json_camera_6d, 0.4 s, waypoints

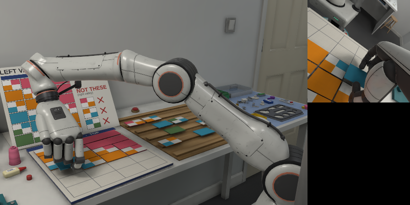R -252 184 900, -6 93 37, 61 33 -72, 27, tips 23 33 155, 24 98 157, 9 63 91, -14 60 82, -31 59 74. Base. Camera 479, 2 -95 -30
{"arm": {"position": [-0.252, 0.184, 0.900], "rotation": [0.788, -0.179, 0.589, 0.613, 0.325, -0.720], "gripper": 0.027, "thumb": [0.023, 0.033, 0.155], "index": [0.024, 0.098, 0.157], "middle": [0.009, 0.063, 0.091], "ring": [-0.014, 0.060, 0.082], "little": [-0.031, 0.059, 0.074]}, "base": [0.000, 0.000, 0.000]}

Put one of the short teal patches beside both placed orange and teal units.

{"arm": {"position": [-0.259, 0.188, 0.896], "rotation": [0.787, -0.167, 0.594, 0.612, 0.331, -0.719], "gripper": 0.012, "thumb": [0.024, 0.038, 0.153], "index": [0.025, 0.093, 0.155], "middle": [0.009, 0.062, 0.093], "ring": [-0.015, 0.060, 0.082], "little": [-0.030, 0.058, 0.074]}, "base": [0.000, 0.000, 0.000]}
